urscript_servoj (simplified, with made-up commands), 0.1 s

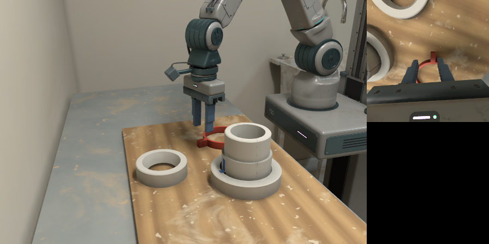R joints -5 26 22 110 -13 45 13, 496 182 84, 2 1 -100, 36 -93 0, 40. Torso joints 504. Base. Camera 703 919 416, -19 -90 -39, -97 22 -3
servoj([-0.0911, 0.4457, 0.3793, 1.9249, -0.2327, 0.7870, 0.2280])
rq_move(162)
set_torso([0.504])
set_base([0.000, 0.000, 0.0000])

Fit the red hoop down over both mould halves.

servoj([-0.1011, 0.4800, 0.3424, 1.9329, -0.2351, 0.7662, 0.2974])
set_base([0.000, 0.000, -0.0001])
